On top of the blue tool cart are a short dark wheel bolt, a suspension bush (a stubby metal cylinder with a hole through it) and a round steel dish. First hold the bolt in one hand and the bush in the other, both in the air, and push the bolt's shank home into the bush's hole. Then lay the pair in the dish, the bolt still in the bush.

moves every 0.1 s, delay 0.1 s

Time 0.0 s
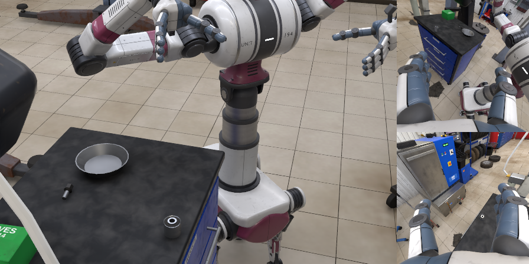C532 R498602508540531414409503459126t500425645i523574647m500574647r477574647e421640578 L610631566411539475465480592126t500576645i523426647m500426647r477426647e658588658

hold
Li500498499r500498499
Li500490495r500490495
Li500486493r500486493
Li500480489r500480489
Li500485491r500485491
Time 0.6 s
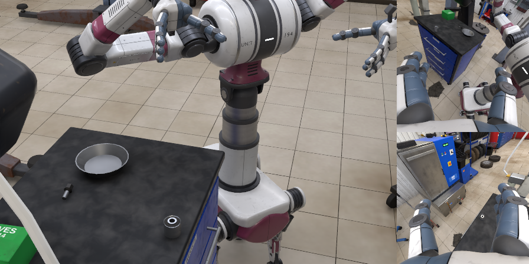C532 R498602508540531414409503459126t500425645i523574647m500574647r477574647e421640578 L610631566411539475465480592126t500576645i523415642m500426647r477415642e658588658

Li500487491r500487491
Li500491493r500491493
hold
hold
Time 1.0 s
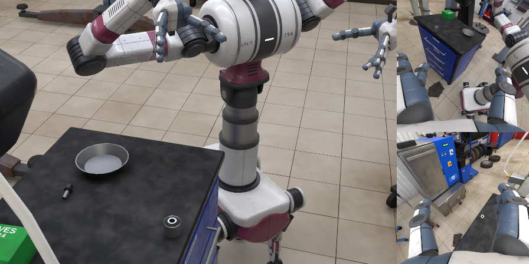C532 R498602508540531414409503459126t500425645i523574647m500574647r477574647e421640578 L610631566411539475465480592126t500576645i523399631m500426647r477399631e658588658

Ri500503499r500503499
Ri500511495r500511495
Ri500517491r500517491
Ri500521487r500521487
Ri500517489r500517489
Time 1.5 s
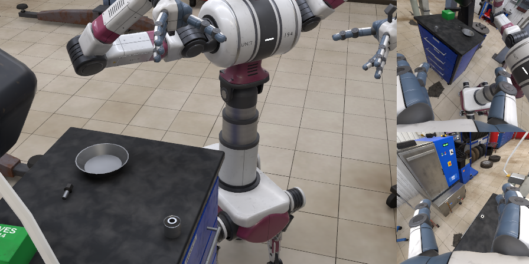C532 R498602508540531414409503459126t500425645i523583643m500574647r477583643e421640578 L610631566411539475465480592126t500576645i523398630m500426647r477398630e658588658

Ri500511492r500511492
Ri500507494r500507494
hold
Rt500501500m500499500 Lt500499500m500501500
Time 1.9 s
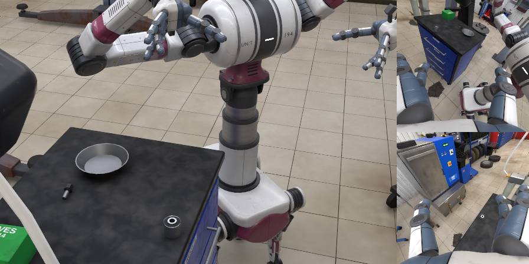C532 R498602508540531414409503459126t500424645i523600631m500574647r477600631e421640578 L610631566411539475465480592126t500576645i523398630m500426647r477398630e658588658

R499503499t500509500m500491500 Lt500491500m500509500
R498508497501500501500t500512500m500488500 Lt500488500m500512500
R497518493503501502500t500511500m500489500 Lt500489500m500511500
R495529488504501502500t500509499m500490499 Lt500491499m500511499
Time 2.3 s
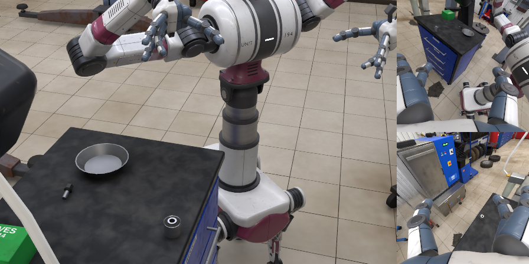C532 R497604507540532414409502459112t500433646i523602629m500563647r477602629e421641578 L610631566411539475465480592112t500566646i523398630m500436647r477398630e658588658

R493540484505501503500t500507499m500489499 Lt500493500m500511500
R491548481507501504500t500506500m500489500 Lt500494500m500511500
R491551479507502505500t500507500m500488499 Lt500494500m500512500
R491552479507502505500t500507500m500487495 Lt500493499m500512500
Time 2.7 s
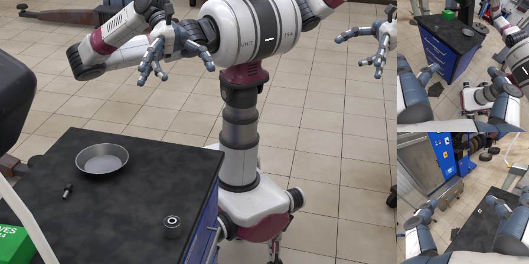C532 R494622500536541416408501460092t500441645i523602629m500551647r477602629e419648581 L610631566411539475465480592092t500558646i523398630m500449647r477398630e658588658

R490553479508502504500t500508500m500489492 Lt500492499m500505500
R490553479508502504500t500509500 Lt500492499m500505500
R490552479507502505500t500509498 Lt500491500
R490552479507502505500t500509495 Lt500491500m500503500
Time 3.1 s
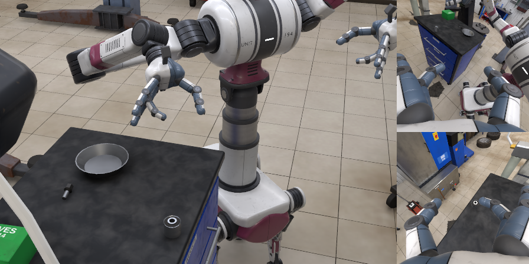C532 R490642492532551420407500463072t500448645i523602629m500538640r477602629e418651583 L610631566411539475465480592077t500551645i523398630m500457647r477398630e658588658

R491552479507502504500t500509492 Lt500499500m500507499
R491552479508502504500t500505501i500499501m500491498r500499501 Lt500491500i500502502m500521497r500502502
R491552479507502505500t500501499i500501500m500501500r500501500 Lt500497500i500500499m500499500r500500499
R492552478507501505500t500503500i500500501m500497500r500500501 Lt500497500m500494501
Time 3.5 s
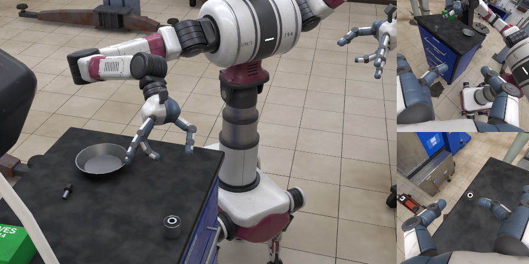C532 R486667482525562426406497465058t500459641i523602629m500534638r477602629e419650581 L610631566411539475465480592056t500543645i523398630m500470645r477398630e658588658

R494546479506501504500t500508497i500496503m500493499r500496503 Li500498498r500498498
R496537481504501502500t500501497i500499501m500501500r500499501 Li500498498r500498498
R499526484502501501500t500499497i500502498m500505501r500502498
R501517488i500504496m500507501r500504496
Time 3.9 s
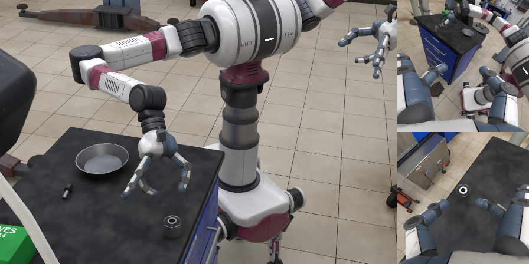C532 R483684474522569431406495466050t500463639i523599633m500531638r477599633e421647577 L610631566411539475465480592064t500542645i523401632m500461647r477401632e658588658

R502508493i500503497r500503497
Ri500503497r500503497 Li500497498r500497498
R501500500i500503498r500503498
Li500496496r500496496
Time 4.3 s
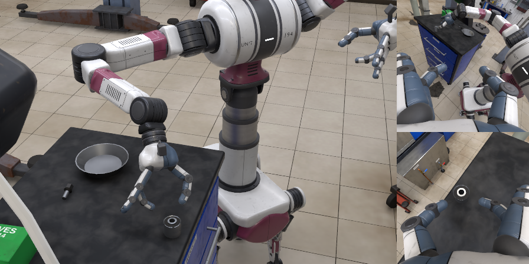C532 R484689471521569431406495466059t500461637i523600632m500538639r477600632e423645574 L610631566411539475465480592064t500542645i523401632m500460647r477401632e658588658

hold
Li500498498r500498498
hold
R500500499
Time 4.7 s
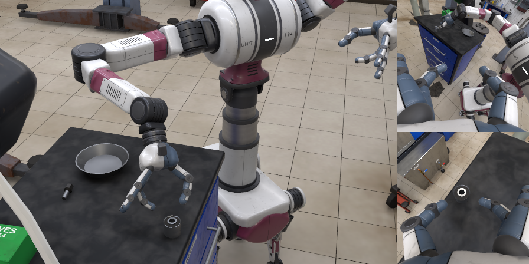C532 R484689471521569431406495466060t500461637i523602629m500538639r477602629e423645574 L610631566411539475465480592064t500542645i523398629m500460647r477398629e658588658

R501503497
R502508494
R503513490
R505515487
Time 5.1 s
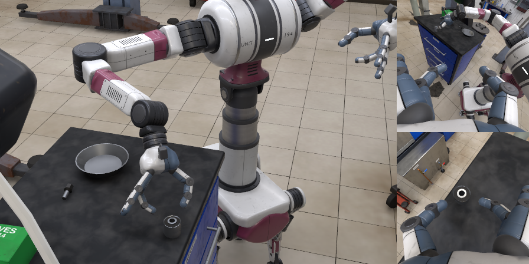C532 R484691469521569431406495466060t500461637i523602629m500538639r477602629e424644573 L610631566411539475465480592064t500542645i523397629m500460647r477397629e658588658

R505516487
R505514487
R503511490
R502508493
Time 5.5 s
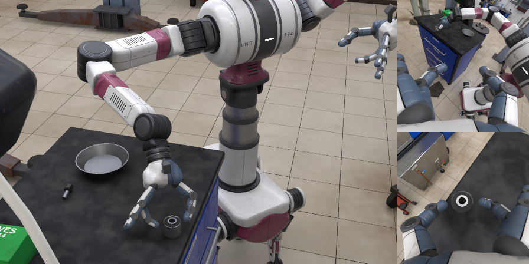C532 R486697463521569431406495466060t500461637i523602629m500538639r477602629e428641568 L610631566411539475465480592064t500542645i523397629m500460647r477397629e658588658

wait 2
R500500500
hold
R500500499
hold
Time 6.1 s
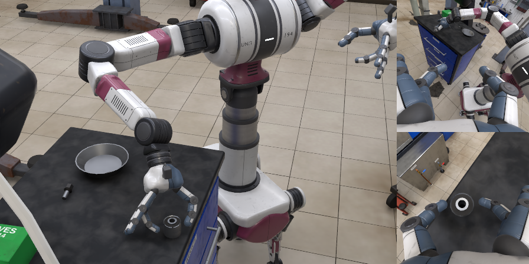C532 R487699462521569431406495466060t500461637i523602629m500538639r477602629e430640566 L610631566411539475465480592064t500542645i523397629m500460647r477397629e658588658

Rt500500499m500499499
Rt500506494m500491492
Rt500512492m500488492
Rm500489494
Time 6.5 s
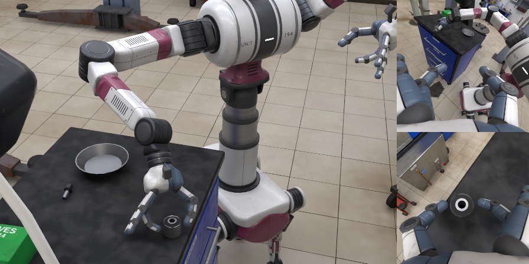C532 R487699462521569431406495466051t500464635i523602629m500532634r477602629e430640566 L610631566411539475465480592064t500542645i523397629m500460647r477397629e658588658

Rm500491498
Rt500500501
Rt500495505i500499501m500494497r500499501
Rt500504503i500495505m500485492r500495505
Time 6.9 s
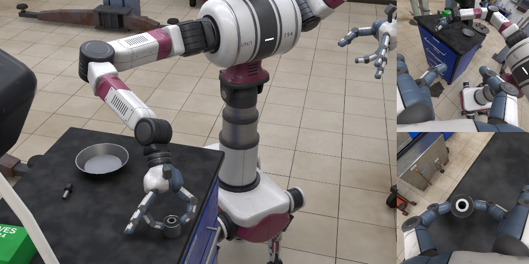C532 R487699462521569431406495466038t500469630i523602629m500525631r477602629e430640566 L610631566411539475465480592064t500542645i523397629m500460647r477397629e658588658

Rt500513499i500494505m500479488r500494505
Rt500517495i500494505r500494505
Rt500518492i500493506m500480491r500493506
Rt500517489i500495503r500495503
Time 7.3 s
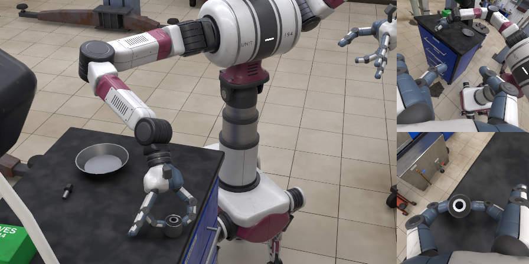C532 R487699462521569431406495466035t500469633i523593637m500521629r477593637e430640566 L610631566411539475465480592064t500542645i523397629m500460647r477397629e658588658

Ri500496503m500479490r500496503
Ri500496502m500477489r500496502
R500498500t500512494i500495503m500479490r500495503 L499500500
R500493501t500511495i500497502m500480491r500497502 L497501499500499499500
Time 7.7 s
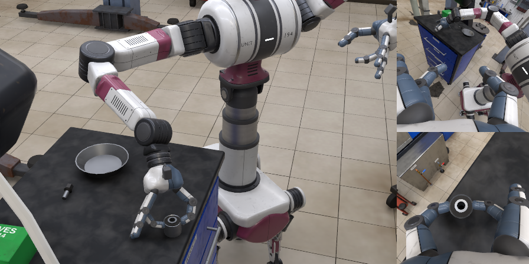C532 R487699462521569431406495466034t500470630i523588640m500522630r477588640e430640566 L610631566411539475465480592064t500542645i523397629m500460647r477397629e658588658

R501486502501500500500t500510495i500496502m500481492r500496502 L492503497500497498500
R505475505501498499500m500483492 L484506494500494497500
R510467510502496498500t500510496i500498501m500484493r500498501 L476509491499491496500
R521468521505492495500t500513494i500497501m500481491r500497501 L469512488499488495500
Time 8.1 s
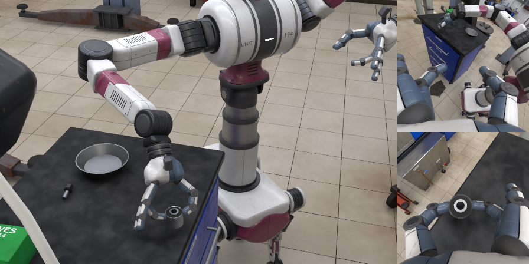C532 R488691463523570432406496465035t500469630i523584643m500521630r477584643e429640567 L605633564414541469459481589064t500542645i523397629m500460647r477397629e657586658

R531474531507488492500t500515493m500479489 L464513486499486494500
R537481537508486491500t500516492i500497501m500478489r500497501 L462515485499485493500
R539485539508485490500t500517492i500496502m500476489r500496502 L461515485499485493500
R540488540508485490500t500515492m500477490 L461515485499484493500
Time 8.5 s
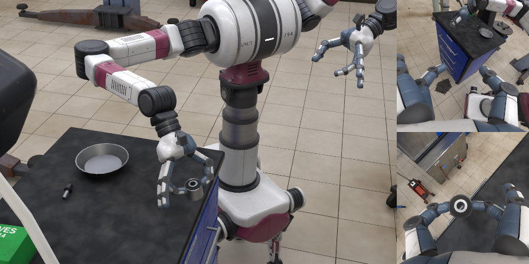C532 R501681477541572444414510450034t500470630i523581644m500521630r477581644e426640570 L590639558426548453441487580064t500542645i523397629m500460647r477397629e650581657

R540488539508485490500t500514493m500478491 L461515484499484493500
R539488539508485490500t500513494m500480492 L461515484499485493500
R539487539508485490500t500512494m500481492 L461516484499485493500
R540487539508485489500t500511495m500482492 L461515484499484493500
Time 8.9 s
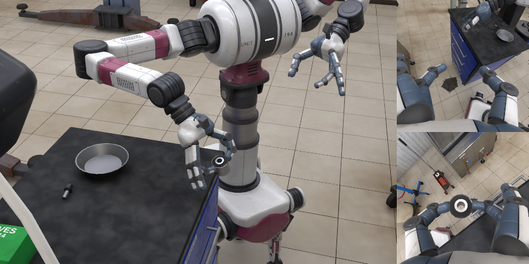C532 R520675496563569465431529434035t500470630i523578645m500522631r477578645e426640571 L572646550445555437422496563064t500542645i523397629m500460647r477397629e638576648

R540488539508484489500t500510496m500483493 L461516484499485493500
R540488539508484489500m500484493 L462517482499487494500
R539488538508485490500t500509496 L466518480499489496500
R535490534507487491500m500485494 L475517479499493497500
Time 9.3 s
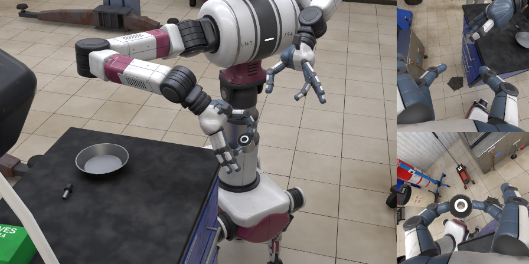C532 R535670510576563485449544426035t500469630i523578645m500522631r477578645e428638569 L559653543462558428413503549064t500542645i523397629m500460647r477397629e626576638

R530492529506489492500 L483515481500496499500
R521494520505493494500 L491511486
R512496512503495496500 L495507492
R506498506 L498503496
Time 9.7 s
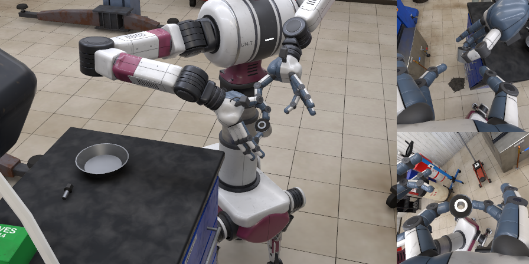C532 R546667521583556500464554424035t500469629i523578645m500522632r477578645e431635565 L553658536467559426410504544064t500542645i523397629m500460647r477397629e617580629

hold
hold
hold
L499502497500500499500t500497500m500503500
L496504493t500495499i500501501m500508499r500501501
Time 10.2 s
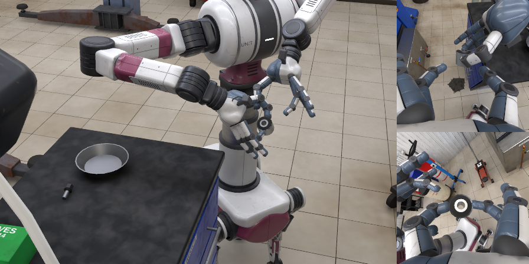C532 R547667522584555501466554423035t500469629i523578645m500522632r477578645e432635565 L552659535466559426410504544064t500542645i523397629m500460647r477397629e617581628

L493507489t500497500i500500501m500502500r500500501
L492510486501500500500t500494500i500501501m500509499r500501501
L492511484t500499500i500500499m500498500r500500499
L492511485
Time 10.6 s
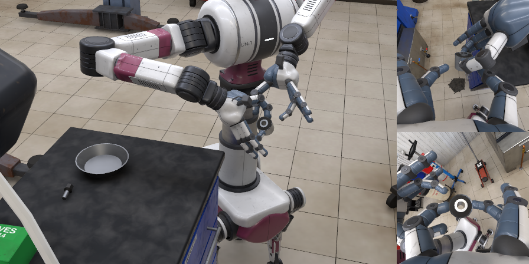C532 R547667522584555501466554423035t500469629i523578645m500522632r477578645e432635565 L550662531467559427410504544055t500538645i523397629m500465646r477397629e612583624

L494509489t500502500i500497497r500497497
L497507492
Rt500508497m500485493 L499503496t500501500i500496496r500496496
L499501499
